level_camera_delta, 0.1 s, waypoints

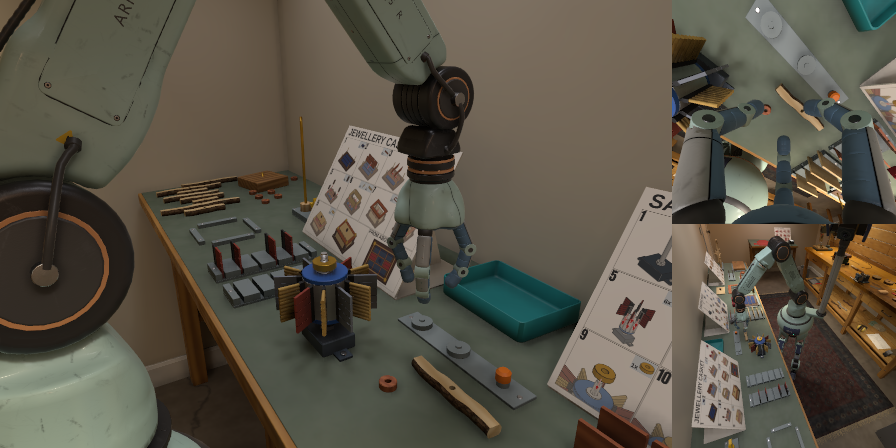R 118 312 605, 1 100 1, 67 0 -74, 52, tips 0 -34 146, 30 17 147, -30 17 147. Base. Camera 455, -1 34 94, 100 3 0

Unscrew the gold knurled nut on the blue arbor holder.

R379456562501609502500t500500501i500500500m500500500 B500500500
